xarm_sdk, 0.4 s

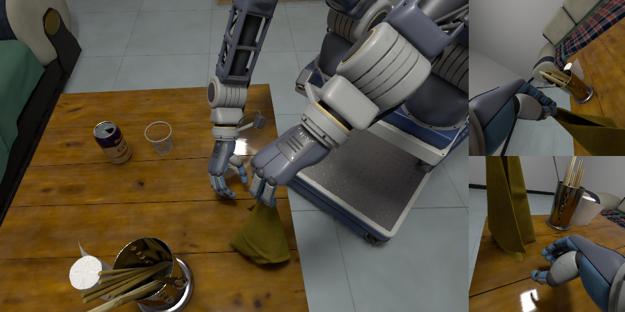R 703 -108 630, -5 57 -82, 100 -1 -6, 32, tips 13 17 104, 18 62 106, 3 62 106, -10 62 102. L 770 7 848, 21 -6 -98, -94 25 -21, 0, tips 11 -35 105, 16 -42 105, 4 -42 106, -11 -38 102. Camera 940 115 1217, -41 -40 -82, -67 74 -2
right.set_servo_cartesian([703.2, -107.6, 630.1, -175.5, -34.9, 86.7])
right.set_gripper_position(340)
right.move_thumb(12.6, 17.0, 104.4)
right.move_index(17.7, 61.6, 105.6)
right.move_middle(3.4, 62.0, 105.5)
right.move_ring(-10.4, 62.1, 102.3)
left.set_servo_cartesian([770.0, 6.5, 848.5, -167.6, 0.0, -105.0])
left.set_gripper_position(0)
left.move_thumb(10.5, -34.9, 104.7)
left.move_index(16.3, -41.9, 105.3)
left.move_middle(3.7, -42.2, 105.7)
left.move_ring(-10.7, -38.3, 101.9)

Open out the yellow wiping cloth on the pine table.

right.set_servo_cartesian([722.5, -83.6, 619.0, -169.9, -34.9, 93.4])
right.move_thumb(12.7, 16.5, 104.5)
right.move_index(17.6, 61.2, 105.6)
right.move_middle(3.4, 62.2, 105.2)
right.move_ring(-10.5, 62.0, 102.3)
left.set_servo_cartesian([770.1, 6.4, 848.5, -167.6, 0.0, -105.1])
left.move_thumb(14.3, -50.7, 98.8)
left.move_index(16.3, -31.8, 101.6)
left.move_middle(4.0, -36.5, 102.7)
left.move_ring(-10.6, -38.6, 102.6)
